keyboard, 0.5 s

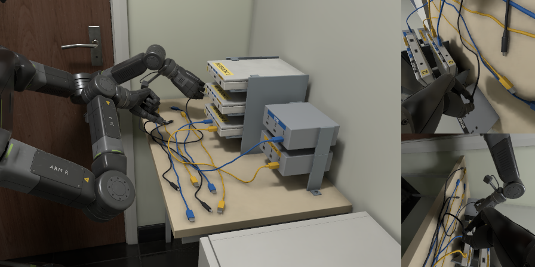R -109 482 1023, 78 62 0, 6 -8 100, 0, tips 14 37 126, 16 56 127, 7 45 66, -10 42 58, -21 41 53. L 17 489 1261, 56 53 64, -57 -32 76, 0, tips 13 -34 125, 17 -54 126, 6 -45 65, -10 -42 58, -22 -41 53. Base. Camera 576, 2 46 89, 100 -4 0

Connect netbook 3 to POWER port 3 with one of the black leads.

R> d82 f6 w59 q14 j1 thumb 0 1 0 index 1 -2 -1 middle 0 0 -2 ring 0 1 -1 little 0 1 -1 L> d31 r6 s8 i3 e18 j6 x1 thumb 0 3 1 index -1 -1 0 middle 0 1 2 ring 0 1 1
